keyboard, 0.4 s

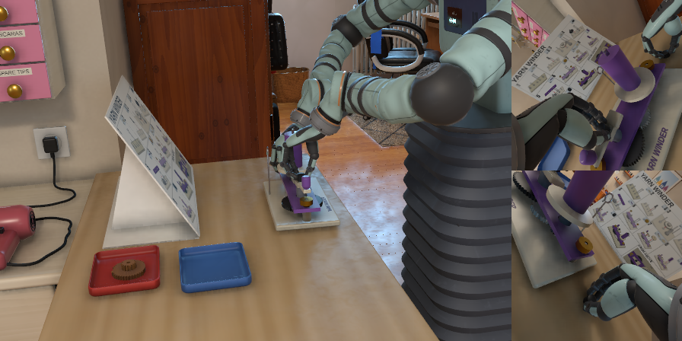R 50 512 1421, 0 100 0, -90 0 -43, 10, tips 13 26 104, 20 47 105, 5 50 105. L 69 436 1186, -1 100 0, 97 0 -25, 10, tips 14 -27 104, 21 -48 105, 5 -50 105. Base. Camera 529, -2 34 94, 100 6 0

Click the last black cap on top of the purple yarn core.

R> r21 x10 L> r5 x2 thumb -1 20 7 index 3 -9 4 middle 1 -10 5
